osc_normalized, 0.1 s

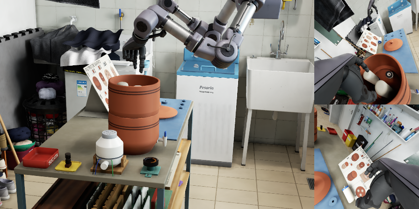R 531 -349 385, 0 0 -100, 94 35 0, 66, tips 15 6 125, 24 87 126, 5 87 126, -11 40 66, -27 38 59. L 514 348 373, 0 0 -100, -51 86 0, 36, tips 16 -11 124, 24 -81 126, 5 -43 73, -11 -40 65, -27 -37 58. Base. Camera 344 2094 754, 5 -96 -29, -100 -5 2

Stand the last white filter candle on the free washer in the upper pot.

[0.000, 0.000, 0.000, 0.000, 0.000, 0.000, -0.37, 0.000, 0.000, 0.000, 0.000, 0.000, 0.000, 0.000, 0.000, 0.000, 0.000, 0.000, 0.000, 0.000, 0.000, 0.000, 0.000, 0.000, 0.000, 0.000, 0.000, 0.000, 0.25, 0.000, 0.000, 0.000, 0.000, 0.000, 0.000, 0.000, 0.000, 0.000, 0.000, 0.000, 0.000, 0.002, 0.000, 0.007, 0.000, 0.000, 0.000]
